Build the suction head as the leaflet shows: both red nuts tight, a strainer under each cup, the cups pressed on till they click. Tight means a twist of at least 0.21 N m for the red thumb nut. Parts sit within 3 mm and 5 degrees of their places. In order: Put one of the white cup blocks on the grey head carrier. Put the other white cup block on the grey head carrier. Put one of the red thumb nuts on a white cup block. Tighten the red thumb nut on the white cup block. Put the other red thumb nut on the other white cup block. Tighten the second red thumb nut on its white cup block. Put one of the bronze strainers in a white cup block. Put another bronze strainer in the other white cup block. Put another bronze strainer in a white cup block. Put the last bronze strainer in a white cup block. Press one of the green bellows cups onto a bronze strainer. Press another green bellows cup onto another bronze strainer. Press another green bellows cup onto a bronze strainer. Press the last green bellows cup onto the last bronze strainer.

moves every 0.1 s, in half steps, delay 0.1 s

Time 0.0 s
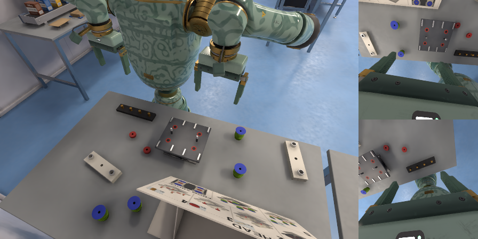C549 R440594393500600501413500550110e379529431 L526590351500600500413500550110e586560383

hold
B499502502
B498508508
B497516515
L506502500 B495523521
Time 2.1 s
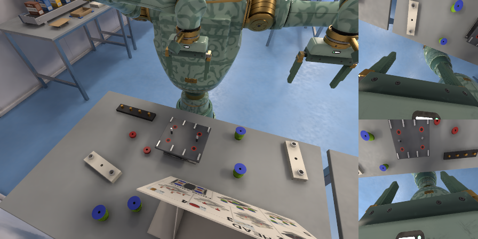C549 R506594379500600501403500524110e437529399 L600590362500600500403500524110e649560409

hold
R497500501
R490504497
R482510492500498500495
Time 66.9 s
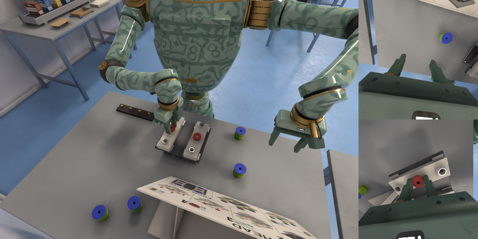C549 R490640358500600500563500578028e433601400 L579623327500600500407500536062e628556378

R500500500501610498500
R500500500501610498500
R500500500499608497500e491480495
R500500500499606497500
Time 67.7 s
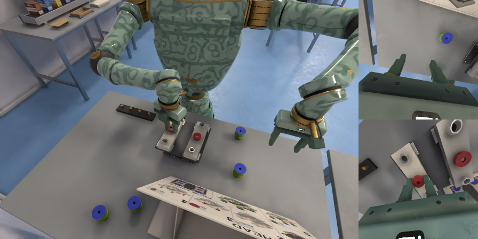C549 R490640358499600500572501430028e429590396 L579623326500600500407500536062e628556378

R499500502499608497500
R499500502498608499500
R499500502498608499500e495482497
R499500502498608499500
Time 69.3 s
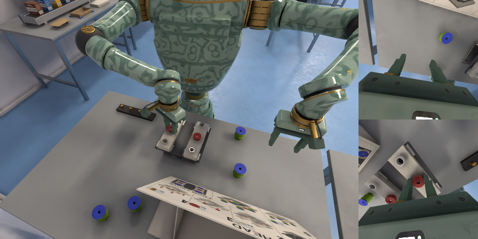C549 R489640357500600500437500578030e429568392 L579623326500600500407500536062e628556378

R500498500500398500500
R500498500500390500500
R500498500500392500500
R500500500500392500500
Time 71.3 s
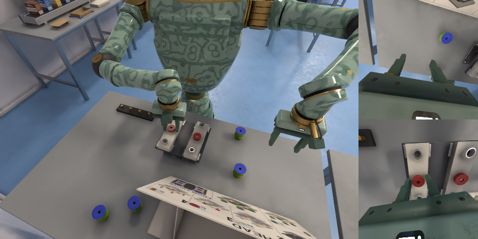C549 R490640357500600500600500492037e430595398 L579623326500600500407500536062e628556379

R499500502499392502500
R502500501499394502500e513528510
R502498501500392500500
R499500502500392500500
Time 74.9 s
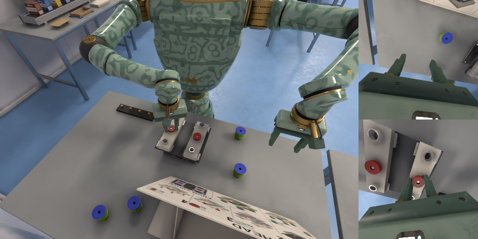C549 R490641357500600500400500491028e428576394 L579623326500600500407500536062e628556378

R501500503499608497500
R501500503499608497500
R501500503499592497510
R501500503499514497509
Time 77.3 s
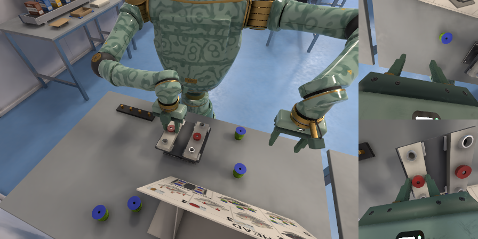C549 R490641358500600500596500472037e430593397 L579623326500600500407500536062e628556379

R500498500499394502500
R500500500499392502500
R500500500500392500500e513528510
R502500501500392500500
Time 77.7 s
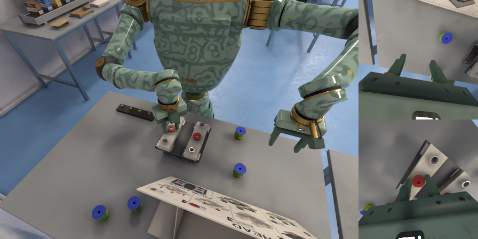C549 R489641357500600500590500543037e432598399 L579623326500600500407500536062e628556378

R501500503499394502500
R499500502499394502500e514526508
R500498500500400500500
R500500500500438500500
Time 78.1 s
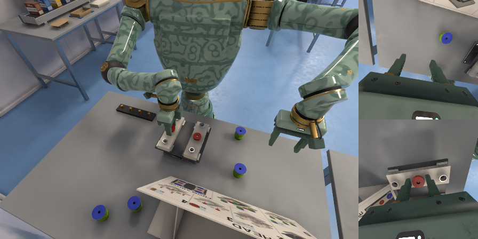C549 R489641357500600500520500598037e435604401 L579623326500600500407500536062e628556378

hold
hold
R501498503500500500500
hold
R500500500500508500462
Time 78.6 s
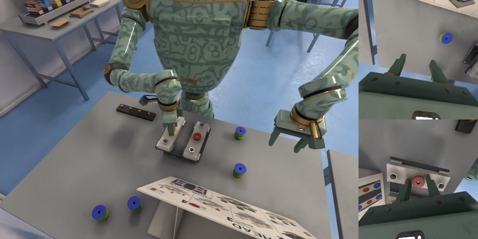C549 R490641358501600500492500600037e436606401 L579623326500600500407500536062e628556379

R500500500500546500500
R499500502500588500500e490482494
R499500502500606500500
R499500502500608500500
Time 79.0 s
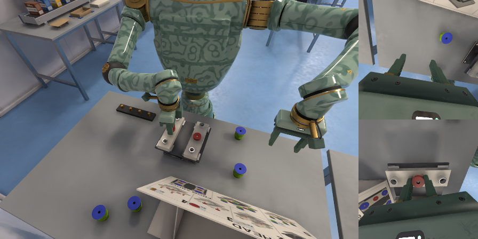C549 R490641358500600500527500596028e435604401 L579623326500600500407500536062e628556379

R499498502501608498500
R499498502501608498500e490480494
R499498502501608498500
R499498502501608498500
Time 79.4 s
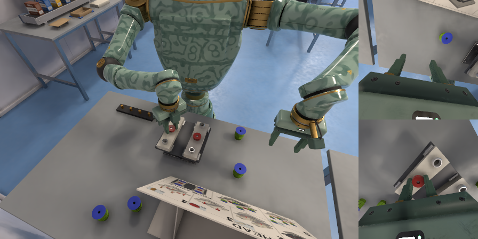C549 R490641357500600500589500546028e432598399 L579623326500600500407500536062e628556378

R499498502499608497500
R499498502499608497500e491480495
R499498502499606497500
R499498502499608497500
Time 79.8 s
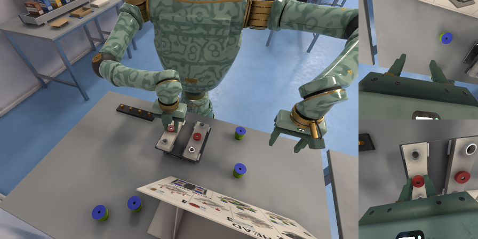C549 R490641357499600500594501466028e430593397 L579623326500600500407500536062e628556378

R499498502499608497500
R499498502499608497500
R499500502499608497500e495484497
R499500502499606497500
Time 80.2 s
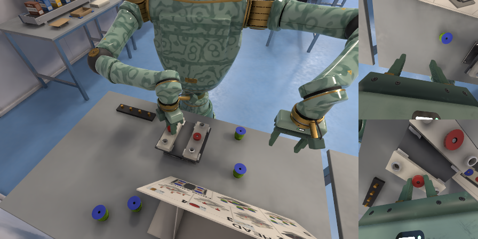C549 R490641357499600500538501407028e428587396 L579623326500600500407500536062e628556378

R499498502499608497500
R499498502498608499500
R499498502500606500500
R499498502500608500500
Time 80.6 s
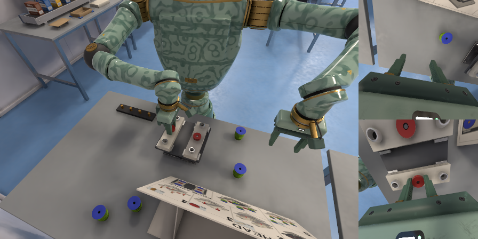C549 R490641357500600500458500409028e428582395 L579623326500600500407500536062e628556378

R499500502498608499500e497482496
R499500502499608497500
R499500502501606498500
R499500502501606498500
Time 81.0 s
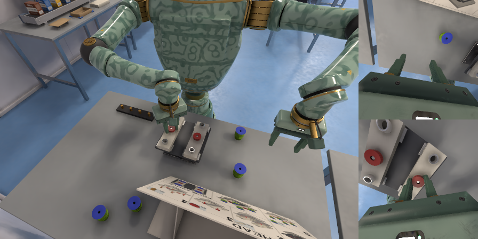C549 R490641357500600500404500471028e427577394 L579623326500600500407500536062e628556378

R499500502501606498500
R499500502499608497500
R499500502499608497500
R499500502499596497510
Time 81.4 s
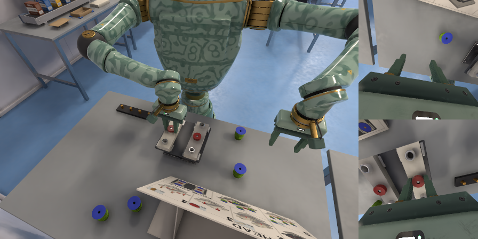C549 R490641357500600500408500540028e428571393 L579623326500600500407500536062e628556379

R499500502499520497509e500502500
R502498501500440500500
R502498501500406500500
R502498501500398500500
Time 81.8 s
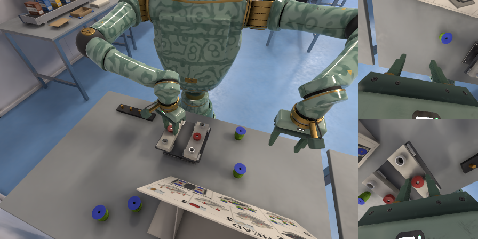C549 R489641358500600500423500564037e428570393 L579623326500600500407500536062e628556378

R500500500499398502500
R500500500499400502500
R499500502500398500500e497530505
R499500502500400500500
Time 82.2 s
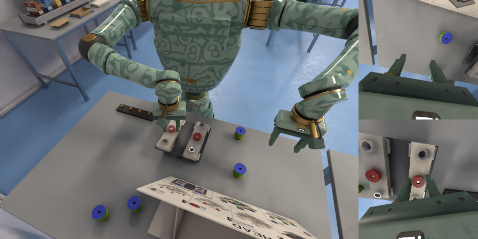C549 R490641357500600500400500491037e428575393 L579623326500600500407500536062e628556378

R500500500500400500500
R500498500499400502500
R502498501499398502500
R501500503499398502500
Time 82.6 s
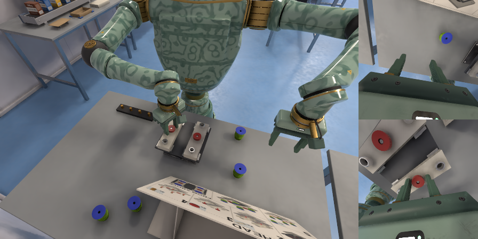C549 R489641357500600500434500424037e427581394 L579623326500600500407500536062e628556379

R499500502499400502500e503528506
R500500500500398500500
R500500500500400500500
R500500500499406502500
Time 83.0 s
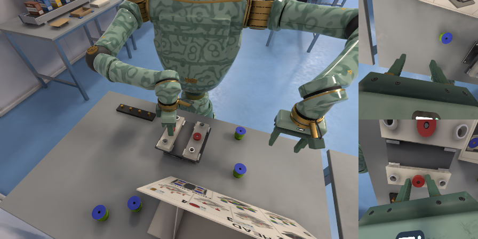C549 R490641358500600500507500400037e428586396 L579623326500600500407500536062e628556378

R499500502499442502500
hold
hold
hold
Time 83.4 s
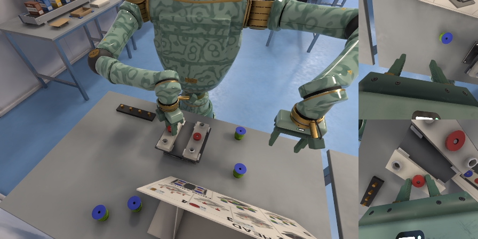C549 R489641357500600500550500413037e428589396 L579623326500600500407500536062e628556378

R502498501500544500462
R502498501500586500500
R499498502501598498500e495484497
R499498502499600497500
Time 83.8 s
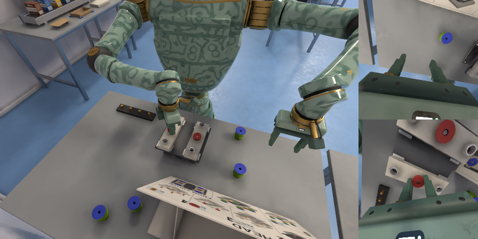C549 R489641357500600500520500402027e428586395 L579623326500600500407500536062e628556378

R499498502500600500500
R500498500500600500500
R500498500501602498500
R500498500501602498500
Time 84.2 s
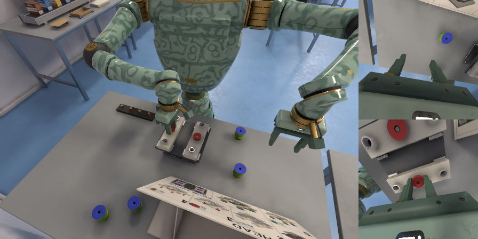C549 R489641357500600500454500411027e428582395 L579623326500600500407500536062e628556378

R500498500499600497500
R500498500499600497500e498484499
R500498500499602497500
R500498500499602497500
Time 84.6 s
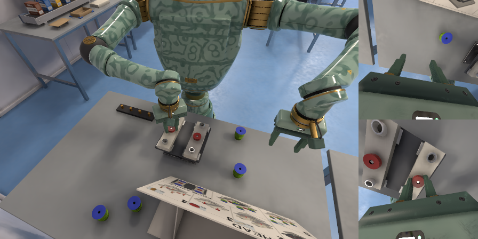C549 R490641358500600500402500478027e428577394 L579623326500600500407500536062e628556379

R500498500499600497500
R500498500499602497500
R500498500499602497500
R500498500499586497510
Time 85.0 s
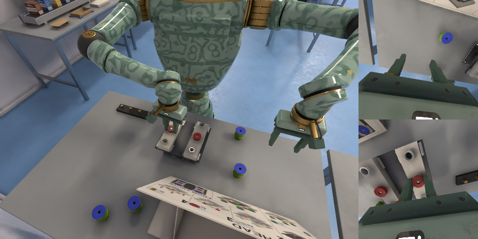C549 R490641357500600500415499553027e428571393 L579623326500600500407500536062e628556378

R499498502498514499500
R499498502498438499500
R499500502500404500500e493532505
R500500500500400500500
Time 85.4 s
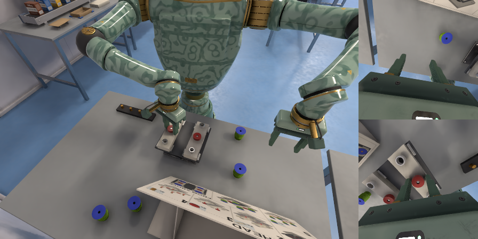C549 R489641358500600500429500570037e428570393 L579623326500600500407500536062e628556378

R502500501500400500500
R502498501500400500500
R500498500499400502500
R499500502499400502500
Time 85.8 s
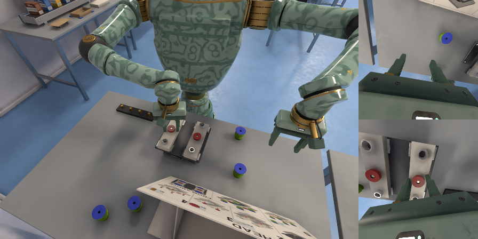C549 R490641358501600500400501491037e427576394 L579623326500600500407500536062e628556378

R499500502500398500500
R500500500500398500500
R500500500499400502500
R502500501499400502500e504528505
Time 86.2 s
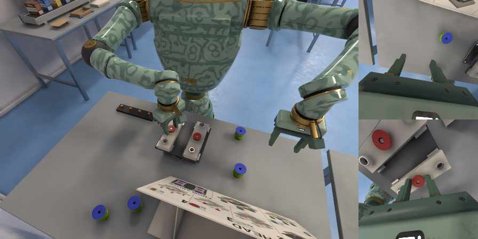C549 R489641357501600500435501424037e427581395 L579623326500600500407500536062e628556378

R502498501499400502500
R499500502499400502500
R499500502499400502500
R499500502500406500500
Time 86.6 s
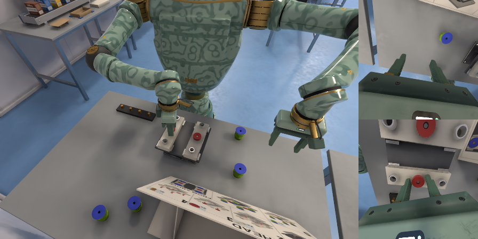C549 R490641357500600500506500400037e428586395 L579623326500600500407500536062e628556378

R500498500500442500500
R500498500
hold
hold
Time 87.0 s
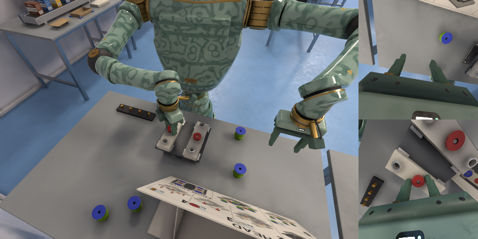C549 R489641357500600500550500413037e428589396 L579623326500600500407500536062e628556378

R500500500500540500462
R500500500500580500500e499488497
R499498502500592500500
R499498502500594500500
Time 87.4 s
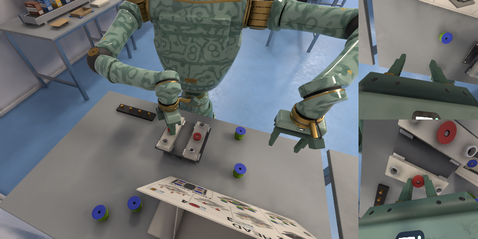C549 R490641357500600500522500403028e428587396 L579623326500600500407500536062e628556378

R499498502501594498500
R499498502499594497500
R499498502501594498500
R499498502500594500500
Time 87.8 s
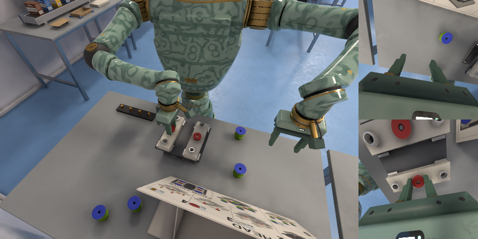C549 R490641357500600500460500408028e428582395 L579623326500600500407500536062e628556378

R499498502501594498500e499486497
R499498502501590498500
R499498502501578498500
R499498502501564498500
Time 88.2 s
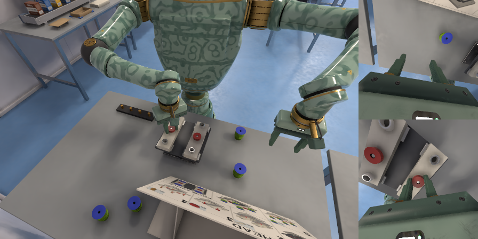C549 R490641357500600500407500464028e428578394 L579623326500600500407500536062e628556379

R499498502499544497500
R499498502500496500500
hold
hold
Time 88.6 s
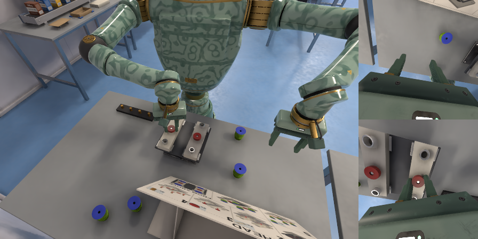C549 R490641358500600500401500489028e427576394 L579623326500600500407500536062e628556378

hold
hold
R500498500499506502500
R500498500499514502500
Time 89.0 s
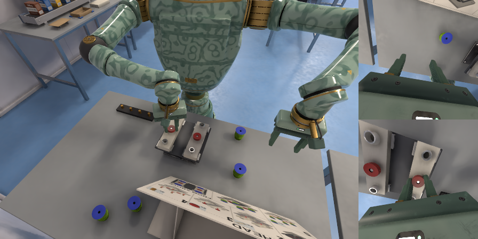C549 R490641358500600500401500486028e427576394 L579623326500600500407500536062e628556378

R500498500500514500500
hold
hold
R499498502500502500513
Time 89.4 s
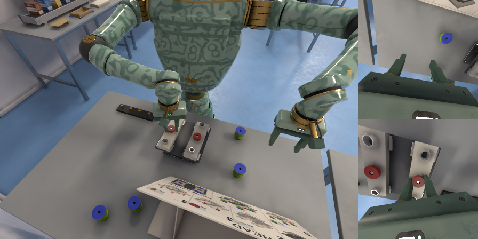C549 R490641358500600500400500492028e428576394 L579623326500600500407500536062e628556378

hold
hold
R500500500
R500490500
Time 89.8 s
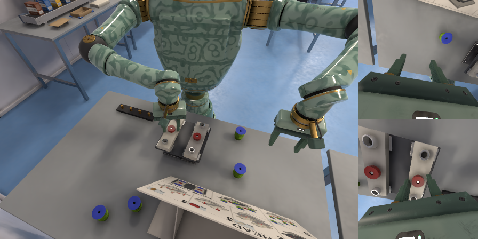C549 R489641358500600500400500493041e428576394 L579623326500600500407500536062e628556378

R501470503
R494460510
R480464523
R461476540500494500497
